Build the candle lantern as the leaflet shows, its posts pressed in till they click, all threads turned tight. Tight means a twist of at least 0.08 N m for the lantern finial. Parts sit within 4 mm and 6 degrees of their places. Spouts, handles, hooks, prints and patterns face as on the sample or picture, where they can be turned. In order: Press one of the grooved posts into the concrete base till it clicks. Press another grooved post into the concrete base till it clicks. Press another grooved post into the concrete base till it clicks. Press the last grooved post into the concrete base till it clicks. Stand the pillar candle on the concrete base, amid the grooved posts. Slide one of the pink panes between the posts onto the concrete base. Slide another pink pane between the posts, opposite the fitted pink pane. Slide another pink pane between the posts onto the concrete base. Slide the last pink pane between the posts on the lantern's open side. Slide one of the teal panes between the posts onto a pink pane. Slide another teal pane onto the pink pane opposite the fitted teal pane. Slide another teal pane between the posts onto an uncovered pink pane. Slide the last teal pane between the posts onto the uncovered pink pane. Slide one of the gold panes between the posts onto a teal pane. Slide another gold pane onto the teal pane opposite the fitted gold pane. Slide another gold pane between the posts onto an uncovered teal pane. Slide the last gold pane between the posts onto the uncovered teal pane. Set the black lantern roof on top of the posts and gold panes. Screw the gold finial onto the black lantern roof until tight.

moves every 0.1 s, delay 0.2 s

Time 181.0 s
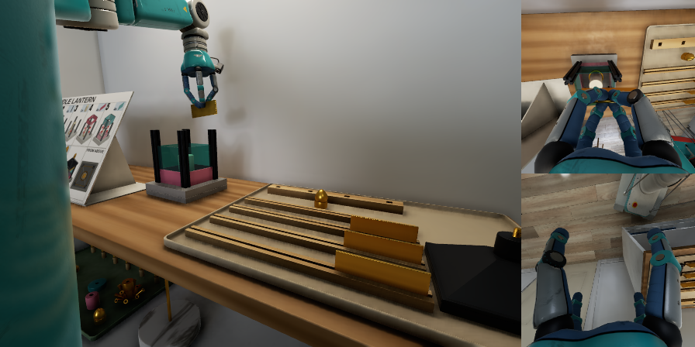C513 R593483218500600500486500599126t500427623i572500623m500572623r428500623e609443148 L464487409509599493597493523003t500509622i509500622m500492623r492500622e435451346 E551512

L496509502
L497505501
hold
hold
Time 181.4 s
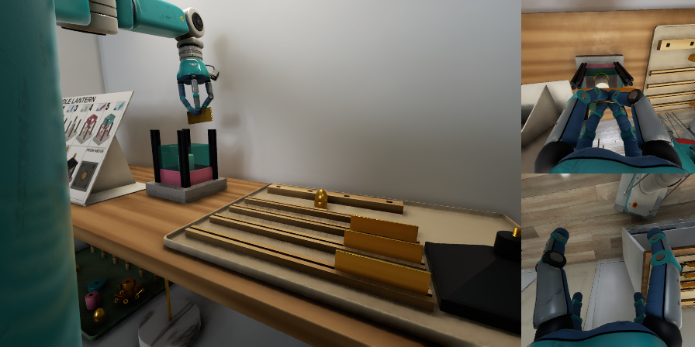C513 R593483218500600500486500599126t500427623i572500623m500572623r428500623e609443148 L461492411509599493597493523003t500509622i509500622m500492623r492500622e435452346 E551512

L498501501
L496505502500501500500
L495507502
L495508502
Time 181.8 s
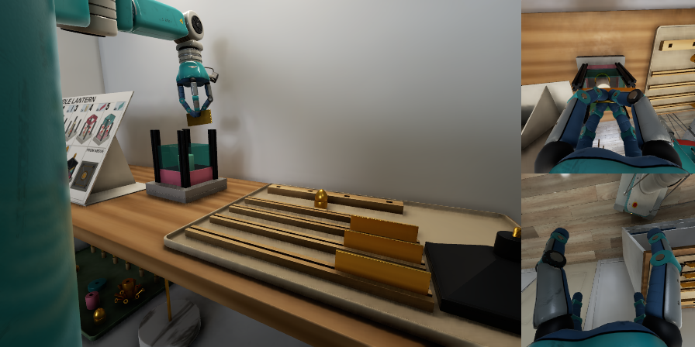C513 R593483218500600500486500599126t500427623i572500623m500572623r428500623e609443148 L460493411509599494597493523003t500509622i509500622m500492623r492500622e435453347 E551512

L498507500502500502500t500490494r514500492
L501505499504500505500
L501505498504500505500
L501507498503500505500
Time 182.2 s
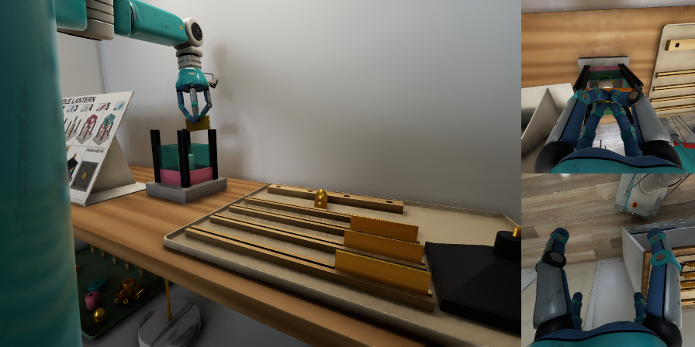C513 R593483218500600500486500599126t500427623i572500623m500572623r428500623e609443148 L460497412507600495597495522003t500509622i508500622m500492623r492500622e433454347 E551512

L501511499502500504500
L501513499501500503500
L500512499
L500510499
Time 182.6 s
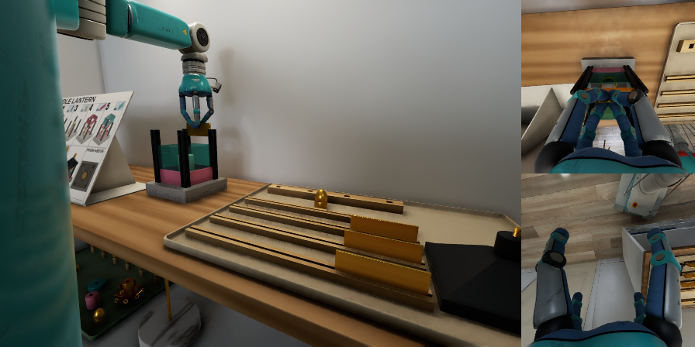C513 R593483218500600500486500599126t500427623i572500623m500572623r428500623e609443148 L460501411500600499598500522003t500509622i508500622m500492623r492500623e431454346 E551512

L500506499
hold
hold
hold
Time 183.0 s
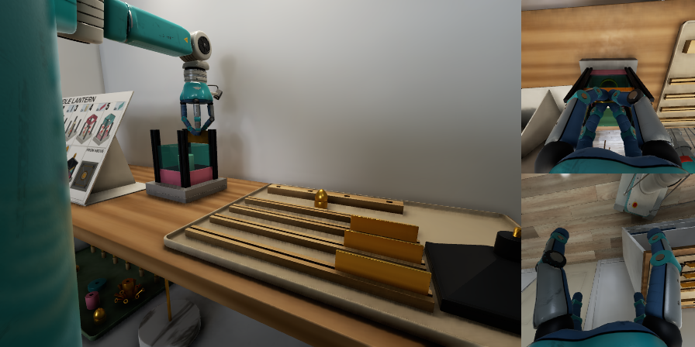C513 R593483218500600500486500599126t500427623i572500623m500572623r428500623e609443148 L460505411499600499598501522003t500508622i508500622m500492623r492500623e430455346 E551512

Lt500495497i493500496m500508496r507500496
L500499500t500501500i499500500m500501500r501500500
Lt500502500i501500500m500499500r499500500
L499496500t500502500i503500500m500497500r497500500
L499487500t500503499i503500499m500497499r497500499
L501477498t500502500
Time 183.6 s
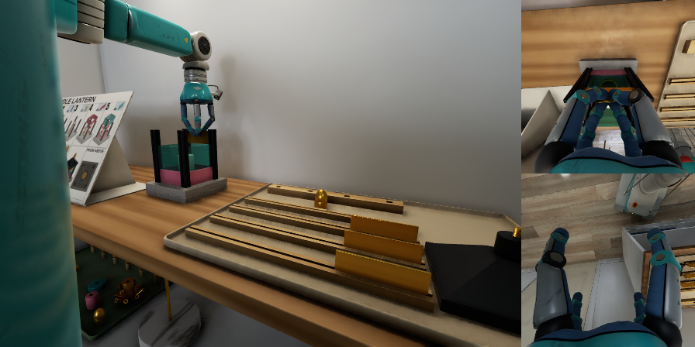C513 R593483218500600500486500599126t500427623i572500623m500572623r428500623e609443148 L460505411499600499598501522006t500510623i510500623m500491623r491500623e430455346 E551512

L508467492t500502500i502500500m500498500r497500500
L516464484500499500500i502500500m500496500r496500500
L529477472t500502501i502500501
L540493462500499500500i502500501r497500501
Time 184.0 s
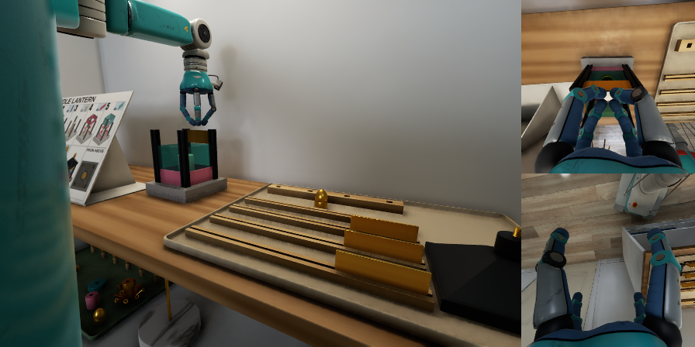C513 R593483218500600500486500599126t500427623i572500623m500572623r428500623e609443148 L462496410499600499598501522011t500513622i512500622m500488623r488500622e431453345 E551512

L545504458i502500501
L544510459t500501500e499496498
L544512459500499500500t500501500m500499501
L544512458
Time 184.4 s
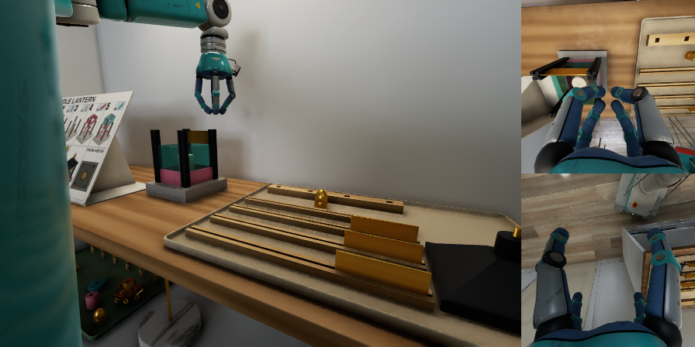C513 R593483218500600500486500599126t500427623i572500623m500572623r428500623e609443148 L478492395499600500597501523016t500515623i515500623m500485623r485500623e428450344 E551512

L545513458
L545512459499499499500
L544512459
L544512458
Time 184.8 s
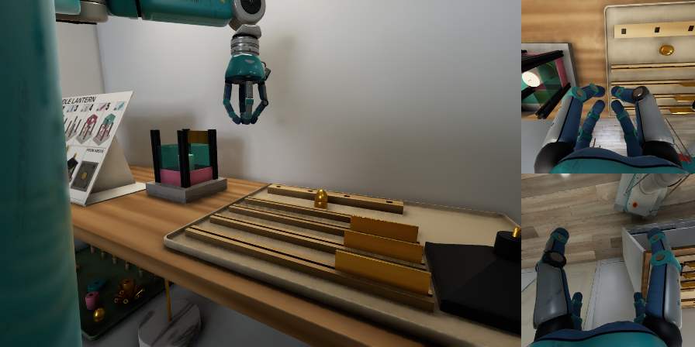C513 R593483218500600500486500599126t500427623i572500623m500572623r428500623e609443148 L497498376499600501597501524018t500515623i515500623m500484623r484500623e433449345 E551512

L544512458e533496505
L544512459500499500500
L544512458
L544512458
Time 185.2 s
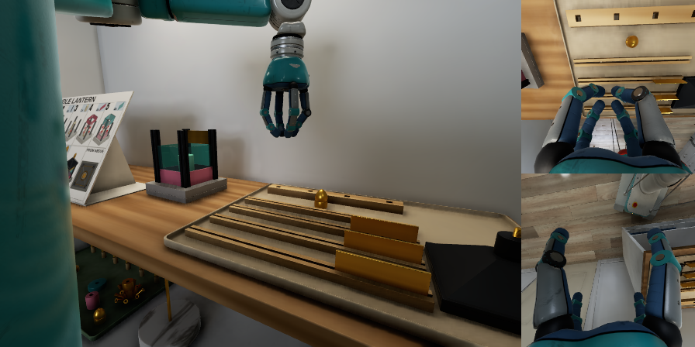C513 R593483218500600500486500599126t500427623i572500623m500572623r428500623e609443148 L517504358499600500597501525018t500515623i515500623m500484624r484500623e445449347 E551512

L544513459500499499500
L543516460e547502494
L536521466
L526524475
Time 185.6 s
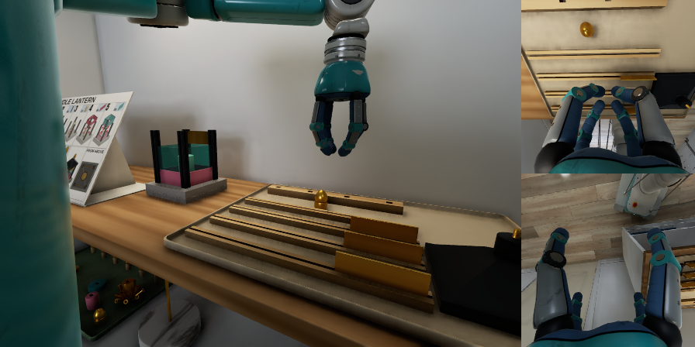C513 R593483218500600500486500599126t500427623i572500623m500572623r428500623e609443148 L536510339499600500597501526018t500515623i515500623m500484624r484500623e465450348 E551512

L513524487
L503520496
L499511500
hold
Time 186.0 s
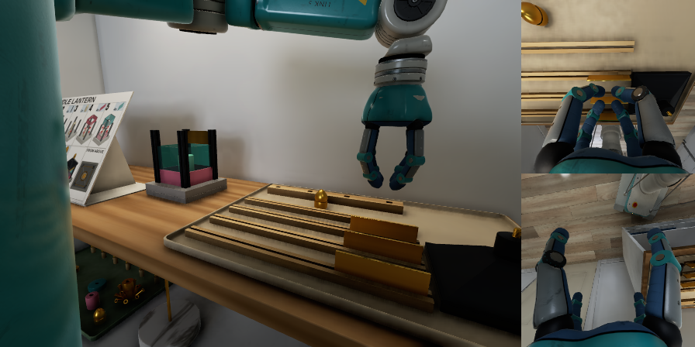C513 R593483218500600500486500599126t500427623i572500623m500572623r428500623e609443148 L548521328499600500596501526018t500515623i515500623m500484624r484500623e479453345 E551512

hold
hold
L500506500
L500515500
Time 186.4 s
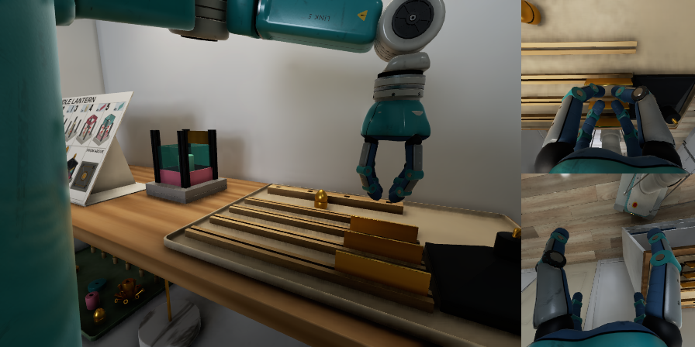C513 R593483218500600500486500599126t500427623i572500623m500572623r428500623e609443148 L548524328499600500596501526018t500515623i515500623m500484624r484500623e480455346 E551512

L499521500
L499521499t500496500i496500500m500505500r505500500
L499517499t500495500i495500500m500506500
L499513499500499500500t500495500i495500500m500506500r506500500
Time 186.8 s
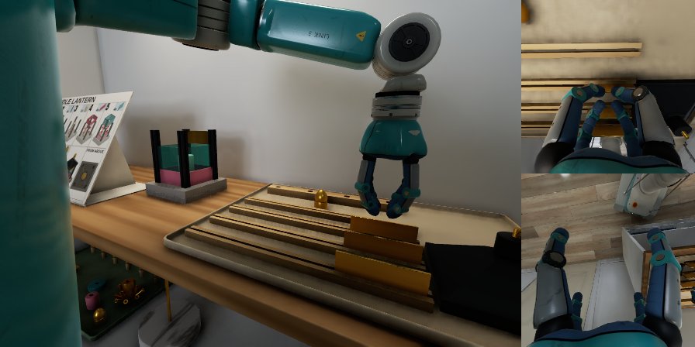C513 R593483218500600500486500599126t500427623i572500623m500572623r428500623e609443148 L548531328499600500596501526018t500515623i515500623m500484624r484500623e480458346 E551512

L500506500t500495500i495500500m500506500r506500500
L500501500500500500500t500495500i495500500m500506500r506500500
Lt500500499m500502499r501500499
Lt500496497i493500496m500508495r508500495
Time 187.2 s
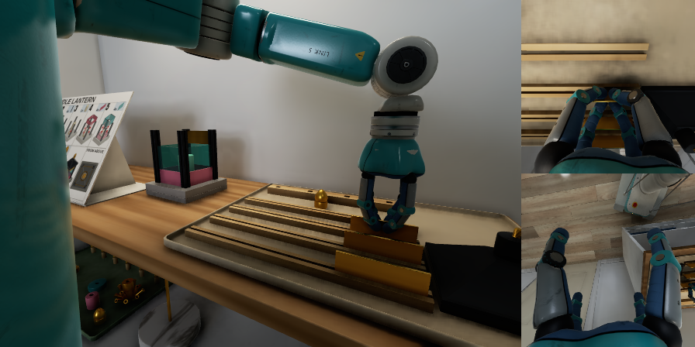C513 R593483218500600500486500599126t500427623i572500623m500572623r428500623e609443148 L548536328499600500596501527006t500510624i510500624m500490624r490500624e481461346 E551512

L499498500t500492495i487500492m500514491r514500492
L499489500t500488493i484500489m500518488r518500489
L498479500t500489494m500517490
L493470503r516500490
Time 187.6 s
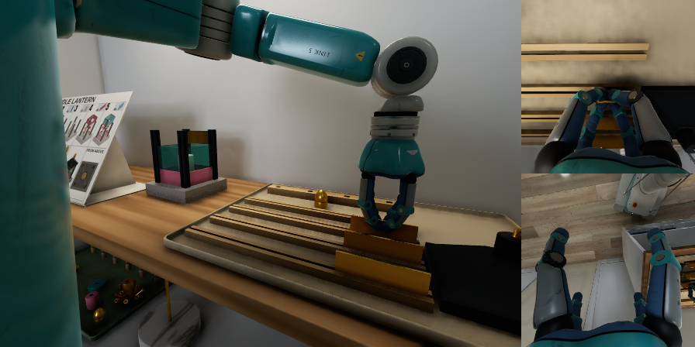C513 R593483218500600500486500599126t500427623i572500623m500572623r428500623e609443148 L548536328499600500596501527003t500509623i508500623m500492623r492500623e481461346 E551512

L485466508499500499500
L471466516499501499500
L457469524499501499500e450484505
L450473529e443487503
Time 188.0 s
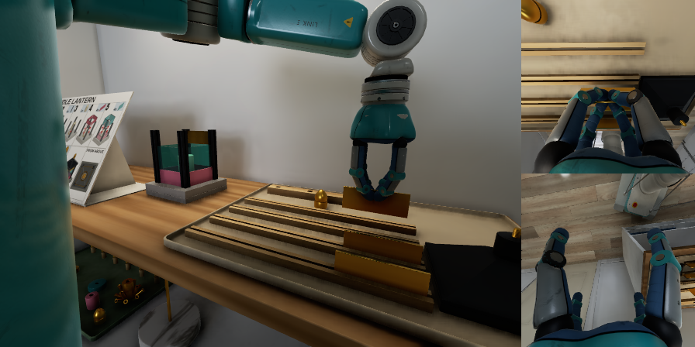C513 R593483218500600500486500599126t500427623i572500623m500572623r428500623e609443148 L544523331500600499596500527002t500508622i508500623m500492623r492500623e476456347 E551512

L448476530499501499500e442493500
L448478530499501499500e443494495
L448479531
L448479530500500499500
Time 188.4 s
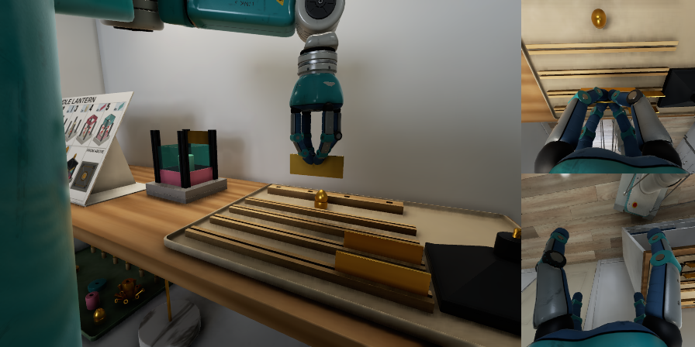C513 R593483218500600500486500599126t500427623i572500623m500572623r428500623e609443148 L522512344502600498597499525002t500508622i508500623m500492623r492500623e452450348 E551512

L448479530499501499500
L447478531499501499500
L447478531
L448479530500501499500
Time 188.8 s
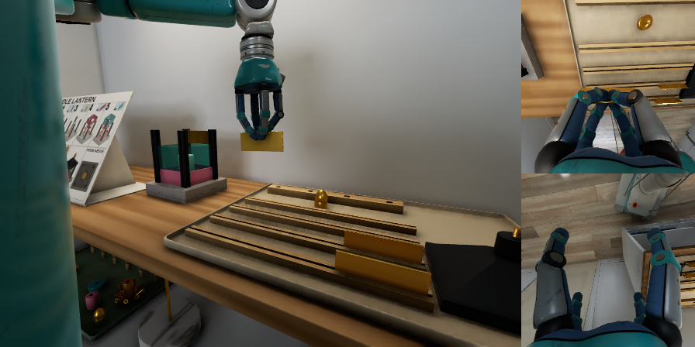C513 R593483218500600500486500599126t500427623i572500623m500572623r428500623e609443148 L500503358504600496597497525002t500508622i508500623m500492623r492500623e429450344 E551512

L449479530
L448479530499500499500
L448479530499500499500
L448480530500501499500
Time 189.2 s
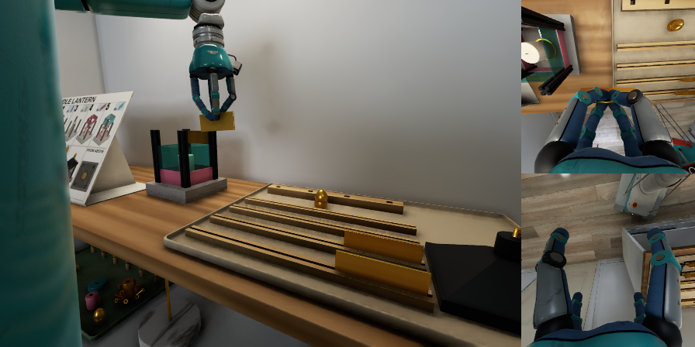C513 R593483218500600500486500599126t500427623i572500623m500572623r428500623e609443148 L477494372506600496597495524002t500508622i508500623m500492623r492500623e414451337 E551512

L450482529500501499500
L458489524
L469498518500501499500
L481505511
